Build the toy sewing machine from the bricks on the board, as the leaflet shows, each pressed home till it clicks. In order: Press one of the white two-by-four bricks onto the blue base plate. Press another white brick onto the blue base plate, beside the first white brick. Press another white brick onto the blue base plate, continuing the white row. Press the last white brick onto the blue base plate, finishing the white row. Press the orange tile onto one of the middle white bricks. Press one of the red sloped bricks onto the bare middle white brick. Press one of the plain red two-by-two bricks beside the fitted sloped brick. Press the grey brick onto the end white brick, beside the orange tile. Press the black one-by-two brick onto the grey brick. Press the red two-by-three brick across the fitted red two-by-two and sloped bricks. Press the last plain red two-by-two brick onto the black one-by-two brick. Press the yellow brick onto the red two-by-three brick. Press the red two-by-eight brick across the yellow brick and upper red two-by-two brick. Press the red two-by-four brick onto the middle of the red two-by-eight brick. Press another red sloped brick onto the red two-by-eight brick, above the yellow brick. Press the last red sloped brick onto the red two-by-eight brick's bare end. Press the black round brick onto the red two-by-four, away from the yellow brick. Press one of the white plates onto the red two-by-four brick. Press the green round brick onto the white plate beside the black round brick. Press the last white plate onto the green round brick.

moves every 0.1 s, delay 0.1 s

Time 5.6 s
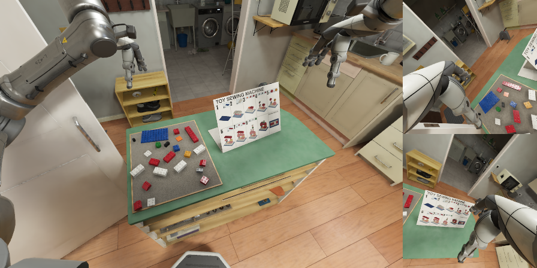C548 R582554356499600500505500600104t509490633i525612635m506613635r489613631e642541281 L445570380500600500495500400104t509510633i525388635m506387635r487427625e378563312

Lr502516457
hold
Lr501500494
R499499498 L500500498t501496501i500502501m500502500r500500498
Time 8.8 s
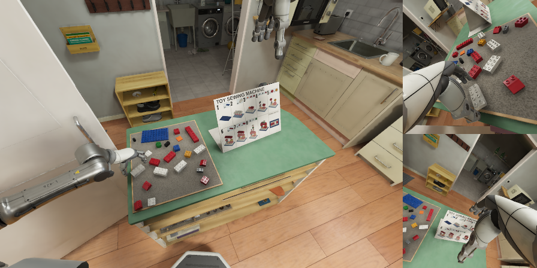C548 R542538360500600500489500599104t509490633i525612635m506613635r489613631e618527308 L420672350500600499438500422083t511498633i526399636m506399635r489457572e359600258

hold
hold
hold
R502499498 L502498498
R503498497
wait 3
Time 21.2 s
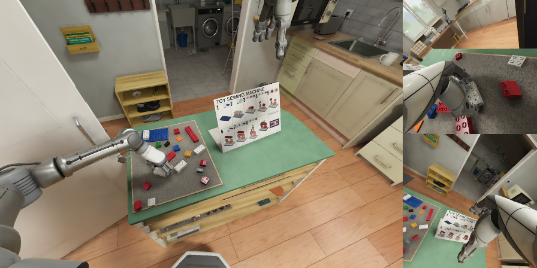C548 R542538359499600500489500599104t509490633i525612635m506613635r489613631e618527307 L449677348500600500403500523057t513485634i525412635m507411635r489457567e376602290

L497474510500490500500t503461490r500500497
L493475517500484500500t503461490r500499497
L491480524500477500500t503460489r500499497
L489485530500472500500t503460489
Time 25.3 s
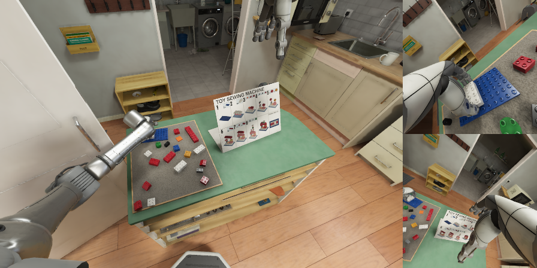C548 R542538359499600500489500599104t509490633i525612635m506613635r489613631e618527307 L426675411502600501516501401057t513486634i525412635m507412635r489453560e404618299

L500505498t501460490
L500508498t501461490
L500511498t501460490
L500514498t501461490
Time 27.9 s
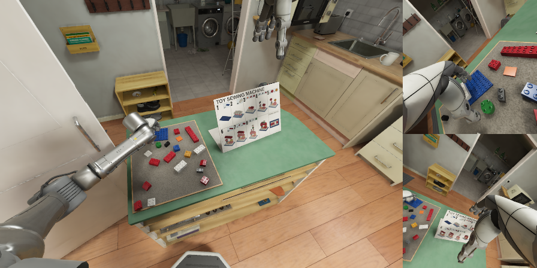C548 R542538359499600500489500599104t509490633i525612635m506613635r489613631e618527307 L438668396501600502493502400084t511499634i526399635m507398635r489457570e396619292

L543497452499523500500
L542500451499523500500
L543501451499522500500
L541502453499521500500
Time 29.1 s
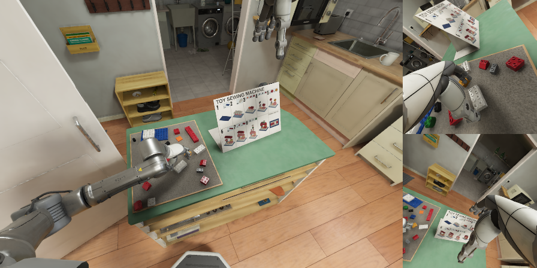C548 R542538359499600500489500599104t509490633i525612635m506613635r489613631e618527307 L474672355500600500433500426084t510499634i526399635m507399636r489457571e389623280

hold
hold
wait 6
L499509498t501495500i500504500m500503499
L499517498500500499500t501492500i500507500m500507499
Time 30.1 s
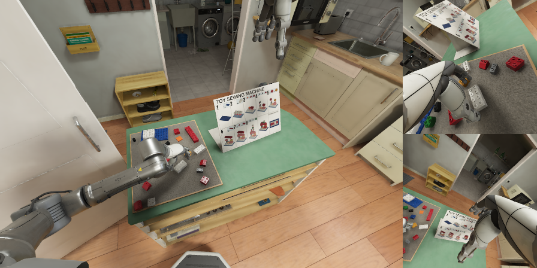C548 R542538359499600500489500599104t509490633i525612635m506613635r489613631e618527307 L474672355500600500433500425083t510499634i526400635m507399636r489457571e389623280

L500515498t502489500i500510500m500510500
L500508499t502489500i500511500m500511500
Lt502489500i500511500m500511500
Lt501496500i500505500m500506500
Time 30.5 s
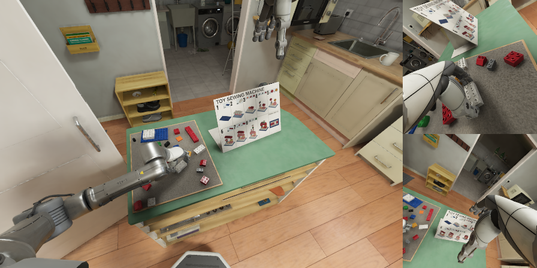C548 R542538359499600500489500599104t509490633i525612635m506613635r489613631e618527307 L474678355501600500433500425061t512488634i526411635m507410635r489457571e390625278

Lt500493500i499503500m500502500
Lt501477497i499509499m500508498r500500497
Lt503463492i498516498m499515496
L500498499t503460490i498519497m499517495r500500497
L499491501t504460490i498521497m499520495r500500497
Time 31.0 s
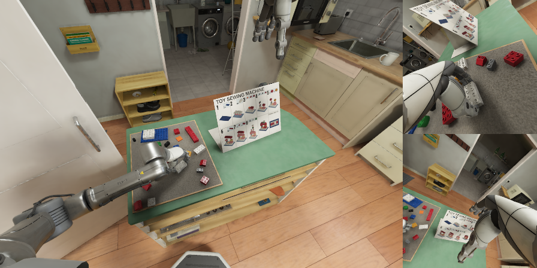C548 R542538359499600500489500599104t509490633i525612635m506613635r489613631e618527307 L474678355501600500433500425058t513486634i526412635m507412635r489457569e390625278

L496482505500498500500t503460490r500500497
L488477517500493500500t503460490r500500497
L479477529500487500500t503460489r500500497
L472481540500482500500t503460489r500499497
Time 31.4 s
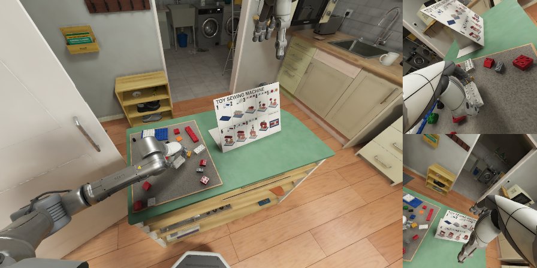C548 R542538359499600500489500599104t509490633i525612635m506613635r489613631e618527307 L470671360501600500438501421057t513486634i526413635m507412635r489457565e389623280

L467487546500479500500t503460489r500499497
L465494549500477501500t503460489
L465497550501477501500t503460489r500499498e515496520
L465499550501477501500t503460489e517496522
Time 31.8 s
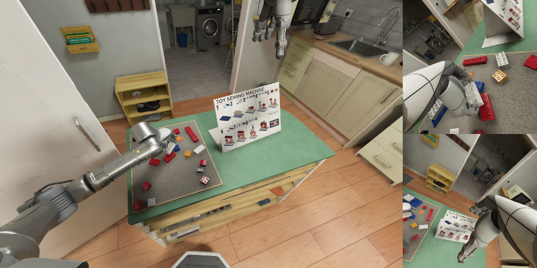C548 R542538359499600500489500599104t509490633i525612635m506613635r489613631e618527307 L457667380501600499465500406057t513486634i526412636m507412635r489455562e392621286

L464501550501477501500t503460489r500499499e520496524
L466505548501478501500t503460489r499498499e524496524
L469507545501479501500t503460489
L474509537501483501500t503460489
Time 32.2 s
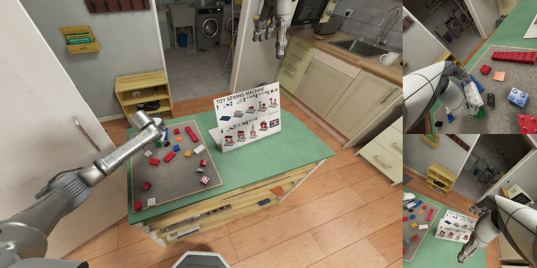C548 R542538359499600500489500599104t509490633i525612635m506613635r489613631e618527307 L443668400501600499496499400057t513485634i526412636m507412635r489454560e399619295

L479510528501486501500t503460489
L486511518502491501500t503460489
L493510509502495501500t502460489
L497506502t502460489
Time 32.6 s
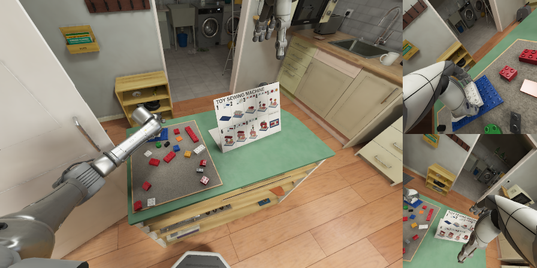C548 R542538359499600500489500599104t509490633i525612635m506613635r489613631e618527307 L435673411500600500513500401057t513485634i526412636m507412635r488453560e407617302

Lt502460489
L500500499t502460489
Lt502460489
Lt502460489
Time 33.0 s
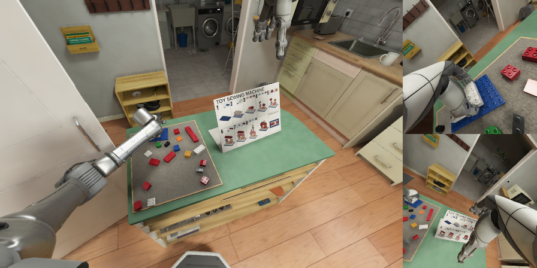C548 R542538359499600500489500599104t509490633i525612635m506613635r489613631e618527307 L435674412500600501514501401057t513486634i526412636m507412635r488453560e408618302

Lt502460489
Lt502460489
Lt502460489
Lt502460489
Lt502460489
Lt502460489
L498500498500499499500t502460489
L497502497t502460489
L497503498t501460489
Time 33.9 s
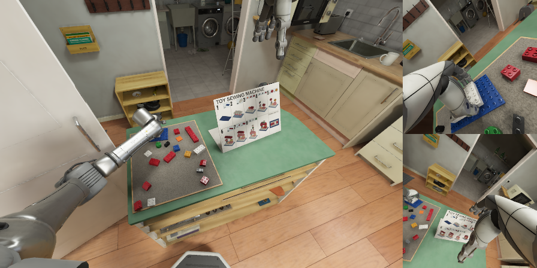C548 R542538359499600500489500599104t509490633i525612635m506613635r489613631e618527307 L435674412500600501514501401057t513486634i526412636m507412635r488453560e408618302

L499502499t501460489
L499501499t501460489
L498500499t501460489
L499500500t501460489
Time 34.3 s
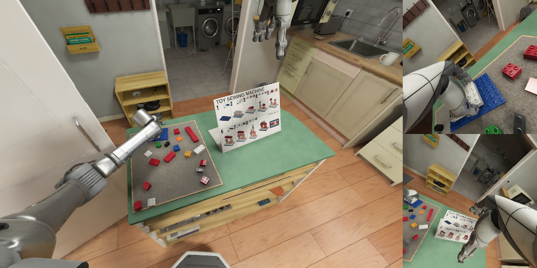C548 R542538359499600500489500599104t509490633i525612635m506613635r489613631e618527307 L434675412501600501515501401057t513486634i526412635m507412635r488453560e408618302

Lt501460489
Lt501460489
L499501499t501460489
L499505498t501460489
L500509498t501460489
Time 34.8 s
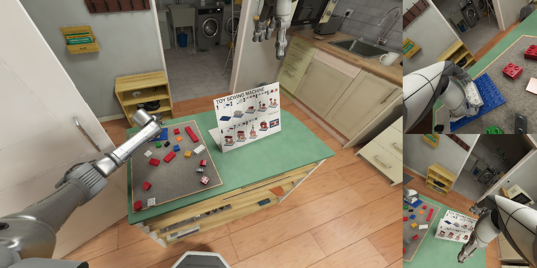C548 R542538359499600500489500599104t509490633i525612635m506613635r489613631e618527307 L434675412501600501515501401057t513486634i526412635m507412635r488453560e409618302

L500512498t501460490
L500515498t501460490
L500518498t504460490
L500519498t504460490
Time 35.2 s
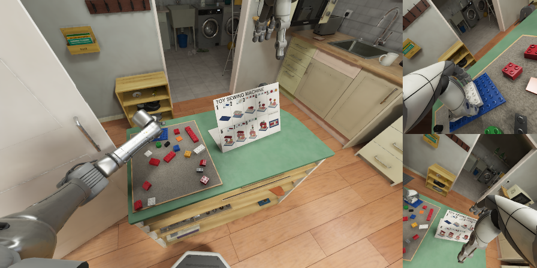C548 R542538360499600500489500599104t509490633i525612635m506613635r489613631e617527308 L433677413500600502515501401057t513486634i526412635m507412635r488453560e409618304

L500517498499500499500t504460490
L499516497t504460490
L498516497t504460490
Lt504460490
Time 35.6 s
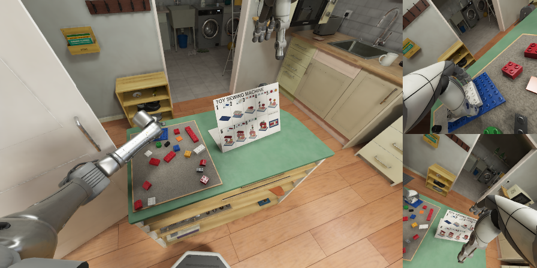C548 R542538360499600500489500599104t509490633i525612635m506613635r489613631e617527309 L433677414501600501515501401057t513486634i525413635m506413634r488453560e410618305

Lt504459490
Lt504459490
L499515497t503469494i499515498m500514497
L499507498500500500500t501489499i500505499m500505499
L500499499t500501500i500499500m500500501
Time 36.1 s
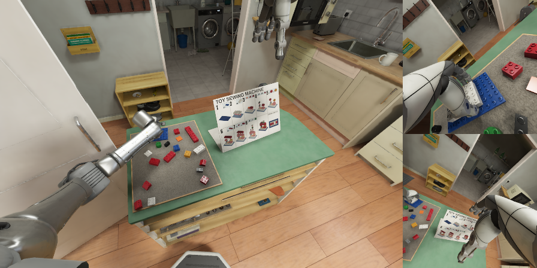C548 R542538360499600500489500599104t509490633i525612635m506613635r489613631e617527309 L433677414501600501515501401057t513487634i525413635m506413634r488453560e410618304

L500497499m500500501
Li500499500m500499500
L500497497t500499500i500499500
L500495497t500501500i500497500m500497499
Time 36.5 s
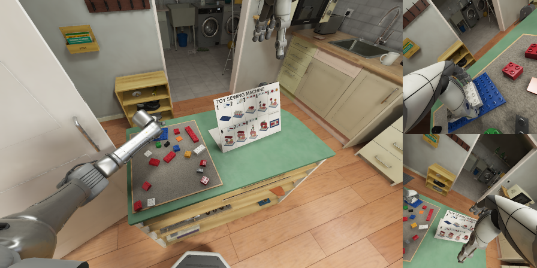C548 R542538359499600500489500599104t509490633i525612635m506613635r489613631e618527306 L434677412501600501515501401062t512489634i526411635m506411635r488453560e410618302

L504490497501502500500t499506500i500493500m500493500r500502503
L510485495500504500500t499508499i500491500m500489500r500501505
L523483489500510500500t499506500i500494500m500492501r500501506e493496500
L536483482500516500500t500502500i500498500m500497500r501501506
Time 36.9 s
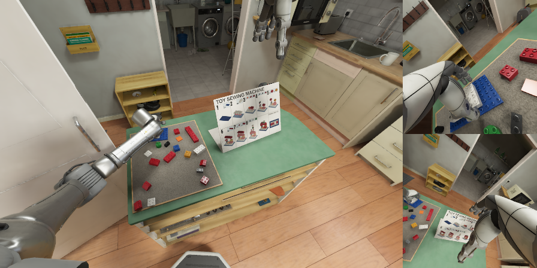C548 R542538359499600500489500599104t509490633i525612635m506613635r489613631e618527307 L436673411501600502511501401076t511495633i526403635m506402635r488454564e408618301

L547487476499520500500t500499500m500502500r501501505
L554490473499523500500t500498500i500501500m500503500r501502504
L557494472499525500500r500501503
L557496473499525500500
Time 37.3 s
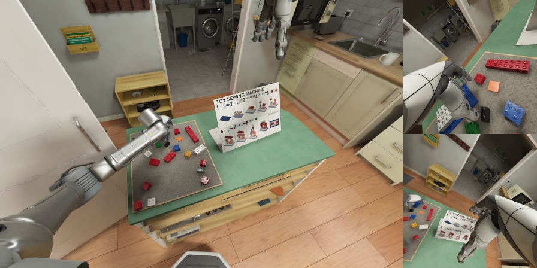C548 R542538359499600500489500599104t509490633i525612635m506613635r489613631e618527307 L456668401500600501481501402076t511495633i526403635m506403635r490456570e405619300

L557498473499525500500
L557500473500525499500e509496509
L555501473500524499500
L551502475499522500500
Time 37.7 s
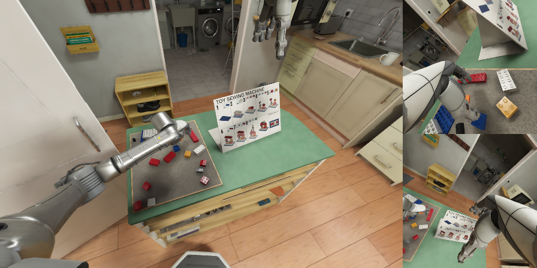C548 R542538359499600500489500599104t509490633i525612635m506613635r489613631e618527307 L479668390500600501449501414075t511495633i526403635m506403635r489456571e408619301

L544505478499519500500
L535506483499515499500
L522508488500510499500
L513507493500506499500
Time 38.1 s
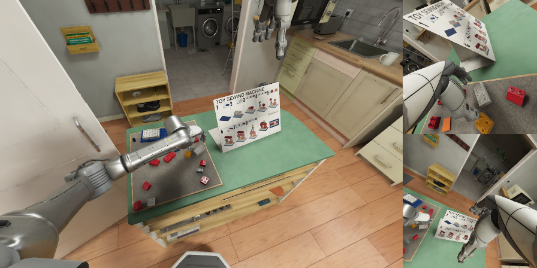C548 R542538359499600500489500599104t509490633i525612635m506613635r489613631e617527307 L496670382500600500429500430075t511495633i526403635m506403635r489456571e413618304

L505505496
L501501498500501500500
hold
hold
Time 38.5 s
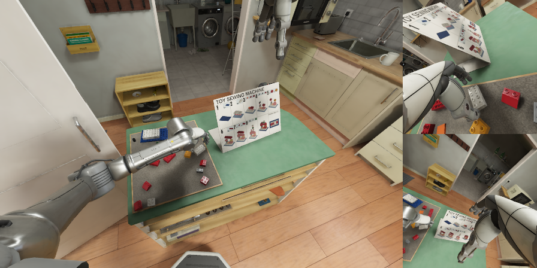C548 R542538359499600500489500599104t509490633i525612635m506613635r489613631e618527307 L498672381500600500426500432075t511495633i526403635m506403635r489456571e415618304

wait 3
L500502500t500501500i500499500m500499500
L501505500
L501509499
L500512499
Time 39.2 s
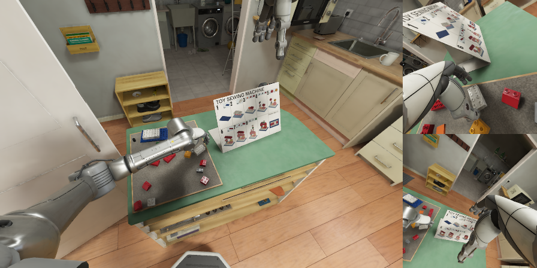C548 R542538359499600500489500599104t509490633i525612635m506613635r489613631e618527307 L498673382500600500426500432076t511495633i526403635m506403635r489456571e415618305

L500510499
L499506499
hold
hold
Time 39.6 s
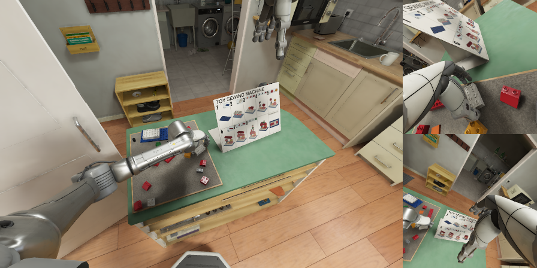C548 R542538359499600500489500599104t509490633i525612635m506613635r489613631e618527307 L498678382500600500426500432077t511496633i526403635m506403635r489456571e416620304

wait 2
Lt501496500i500503500m500502500
Lt501493500i500506500m500505500
Lt502490500i500509500m500509500
Lt502489500i500510500m500511500
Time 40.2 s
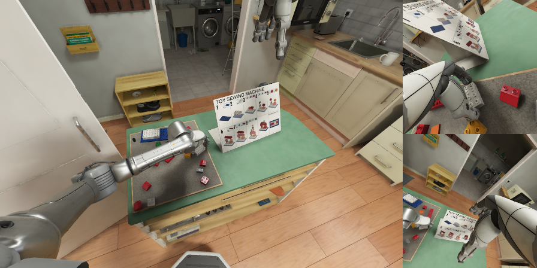C548 R542538359499600500489500599104t509490633i525612635m506613635r489613631e618527307 L498678382500600500426500432071t512492633i526405635m506405635r489456571e416620304

Lt501495500i500511500m500511500
Lt500494500i500503500m500502500
Lt501478498i499508500m500507499r500500498
Lt503462492i498513498m500512496r500500497
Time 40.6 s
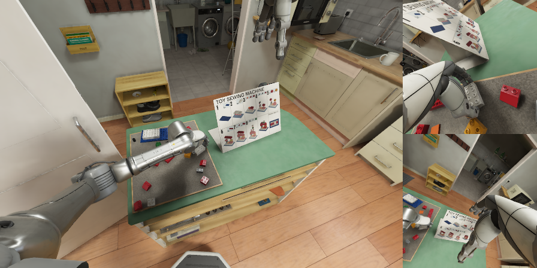C548 R542538359499600500489500599104t509490633i525612635m506613635r489613631e618527307 L498678382500600500426500432060t512489634i526413635m507413635r489456571e416620304

Lt504460490i498518497m500516495r500500497
L500500499t504460490i498521497m500520495r500500497
Lt503461490i498522496r500500497
Lt503461490r500500497
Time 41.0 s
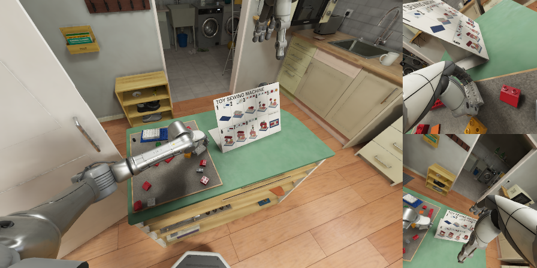C548 R542538359499600500489500599104t509490633i525612635m506613635r489613631e618527307 L498678382500600500426500432057t513485634i526411635m507411635r489456568e416620304

L499498499t503461489m499520495r500500497
L498491500500499500500t503461489r500499497
L495483502500497500500t504460489r500499497
L485478507500493500500t503460490r500499497
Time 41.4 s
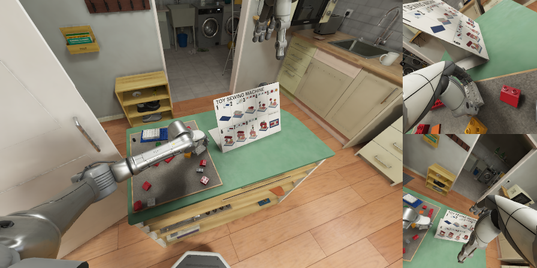C548 R542538359499600500489500599104t509490633i525612635m506613635r489613631e618527307 L498677382500600500427500432057t513485634i525412635m507412635r489456564e416619304

L474478513500488500500t503460490i499521497r500499498
L461482520500481500500t503460489
L453488524500477500500t503460489r500498499
L449494527500474500500t503460489
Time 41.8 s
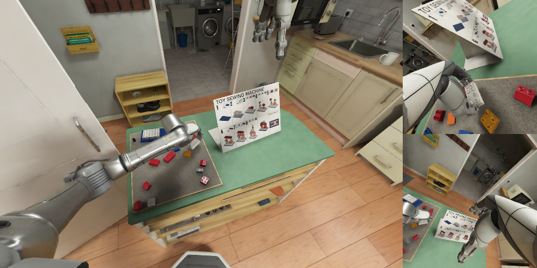C548 R542538359499600500489500599104t509490633i525612635m506613635r489613631e618527307 L488668387500600500439500421057t513485634i526412635m507412635r489455561e412618304

L447497528501474500500t503460489
L447500528501474500500t503460489
L447503528500474501500t503460489e502498504
L450506527500475501500t504460489e505497507
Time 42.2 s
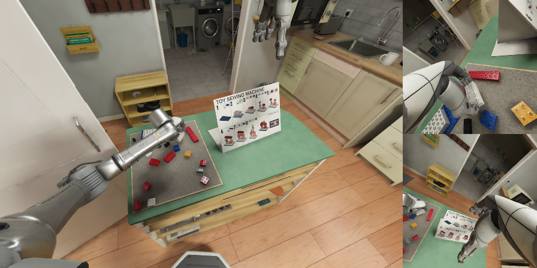C548 R542538359499600500489500599104t509490633i525612635m506613635r489613631e618527307 L467667399501600500472500404057t513485634i526412635m507412635r489453560e409619302

L454507525501477501500t504460489e508496508
L463508520501481501500t504460489
L471508515501484501500t504460489
L481510509501490501500t504460489
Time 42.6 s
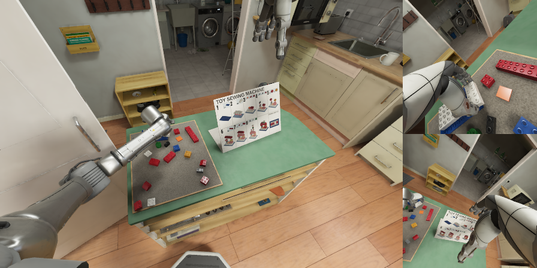C548 R542538359499600500489500599104t509490633i525612635m506613635r489613631e618527307 L449670410501600500504499400057t513485634i526412635m507412635r489453560e411617304

L489509505501494501500t504460489
L495506501t504460489
Lt504460489
Lt504460489
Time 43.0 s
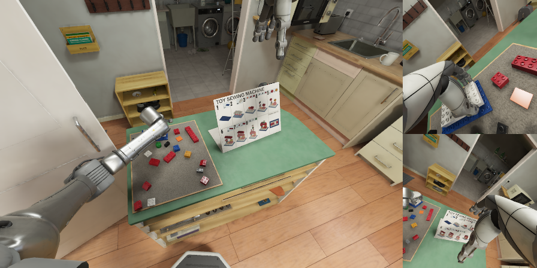C548 R542538359499600500489500599104t509490633i525612635m506613635r489613631e618527307 L443674413500600500515500401057t513485634i526412635m507412635r489453560e414617305

Lt504460490
Lt504460490
Lt504460489
Lt504460489
Lt504460489
Lt504460489
Lt504460490
Lt504460490
L497500499t504460489
L494502498t504460489
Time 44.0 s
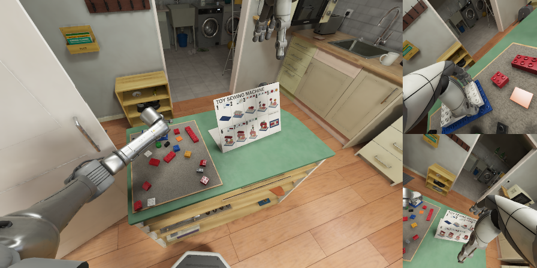C548 R542538359499600500489500599104t509490633i525612635m506613635r489613631e618527307 L443674413500600500515500401057t513485634i526412635m507412635r489453560e414618305

L495502498500500499500t504460489
L498502499t504460490
L499500500t504460490
L499500499t504460490
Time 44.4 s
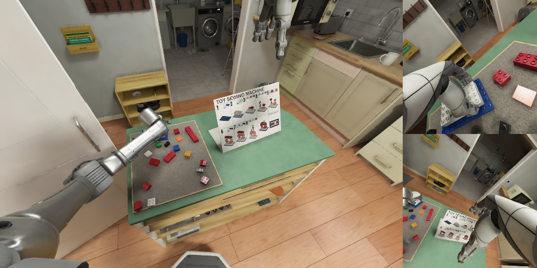C548 R542538359499600500489500599104t509490633i525612635m506613635r489613631e618527307 L441675413501600500515500401057t513485634i526412635m507412635r489453560e413618304

L499500499t504460489
L499500500t504460489
Lt504460490
L499501499t504460490
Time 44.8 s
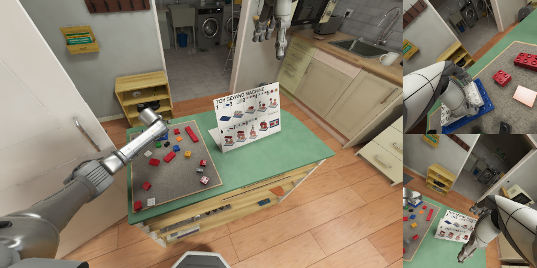C548 R542538359499600500489500599104t509490633i525612635m506613635r489613631e618527307 L441675413501600500515500401057t513485634i526412635m507412635r489453560e413618305

L500505498t504460490
L500509498t504460490
L500512498t504460489
L500515498t504460489m499519496
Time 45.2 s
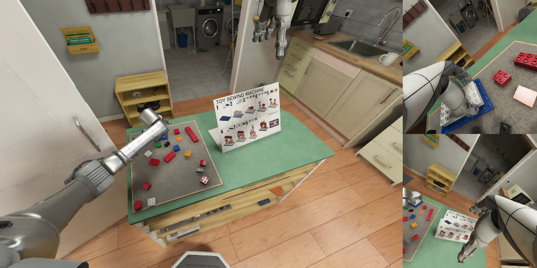C548 R542538359499600500489500599104t509490633i525612635m506613635r489613631e618527308 L441676414501600501515501401057t513485634i526412635m507412635r489453560e413618305

L500518498t504460490
L501518498499500500500t504460490
L500517497t504460490
L498515497t504460490
